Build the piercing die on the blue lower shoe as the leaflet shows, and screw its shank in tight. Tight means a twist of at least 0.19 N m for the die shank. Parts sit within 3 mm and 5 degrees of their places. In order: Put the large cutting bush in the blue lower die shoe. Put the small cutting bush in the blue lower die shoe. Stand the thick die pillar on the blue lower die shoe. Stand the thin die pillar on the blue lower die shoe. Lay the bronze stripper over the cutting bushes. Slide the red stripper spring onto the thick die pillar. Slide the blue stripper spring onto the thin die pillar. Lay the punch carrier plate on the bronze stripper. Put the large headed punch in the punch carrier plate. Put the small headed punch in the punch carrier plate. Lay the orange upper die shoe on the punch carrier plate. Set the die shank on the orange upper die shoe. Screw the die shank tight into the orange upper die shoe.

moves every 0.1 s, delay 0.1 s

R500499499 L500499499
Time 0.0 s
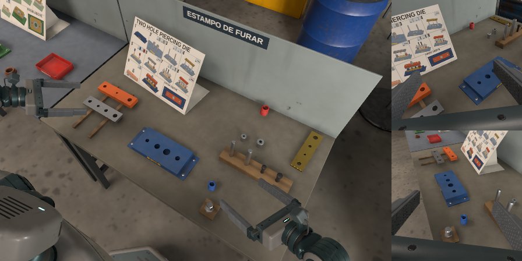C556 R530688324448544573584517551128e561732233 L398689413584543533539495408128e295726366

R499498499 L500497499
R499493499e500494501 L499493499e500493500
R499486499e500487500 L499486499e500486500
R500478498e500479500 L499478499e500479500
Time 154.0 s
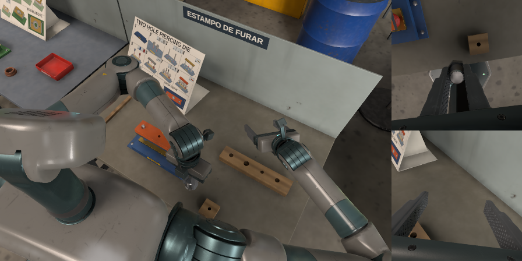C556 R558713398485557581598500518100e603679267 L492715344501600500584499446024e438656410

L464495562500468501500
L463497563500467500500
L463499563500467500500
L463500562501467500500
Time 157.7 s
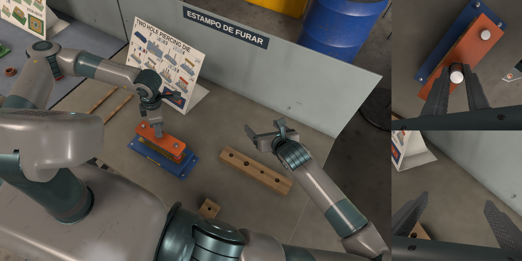C556 R558713398485557581598500518100e603679267 L462724399501600500513500401024e380652420

L499500499500564500500
L498500499500564500500
L498500499501564500500e502491501
L498500499501564500500
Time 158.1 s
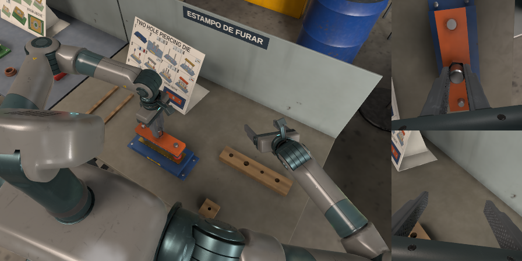C556 R558713398485557581598500518100e603679267 L462724398500600500439500421024e380649421

L498500499500564500500
L498500500500564500500
L498500500501564500500e502490501
L498500499501563500500
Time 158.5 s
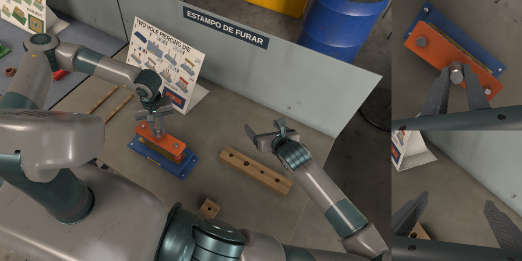C556 R558713398485557581598500518100e603679267 L462724398500600500401500487024e381646421

L498500500501563500500
L498500500500564500500
L498500500500564500500
L498500500501564500500e504492500
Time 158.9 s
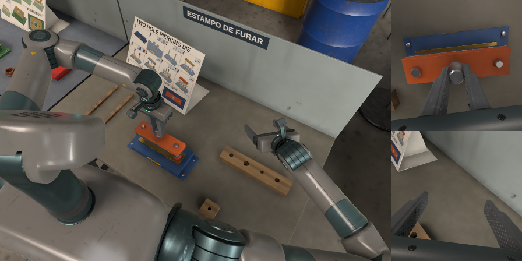C556 R558713398485557581598500518100e603679267 L462724398500600500420500561024e381642421

L498500500501564500500
L498500500501560500500
L498500500500542500500
L498500500500521500500
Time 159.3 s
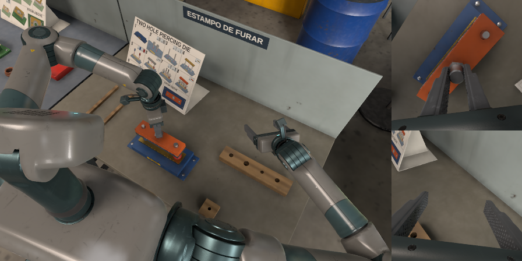C556 R558713398485557581598500518100e603679267 L462724398500600500483500599024e382640422

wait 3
L499499499
L499499499500500500500
hold
hold
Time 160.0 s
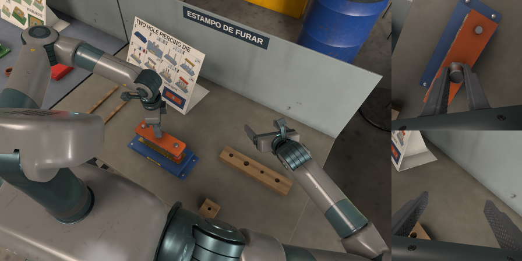C556 R558713399485557581598500518100e603679267 L462724399500600500494500600024e382639422

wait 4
L499499499500500500513
hold
hold
hold
